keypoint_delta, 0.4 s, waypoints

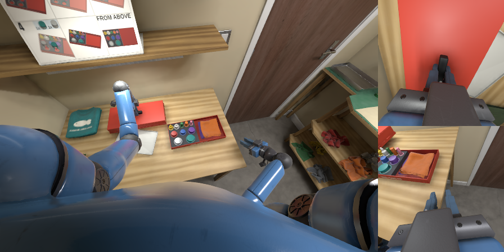R 343 724 313, -43 58 69, 85 0 53, 24. L -363 703 516, 0 100 0, 20 0 -98, 18. Base. Camera 796, 0 86 51, 100 0 0

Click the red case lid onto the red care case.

R500500500 L502499487497500515503500481 B500500500
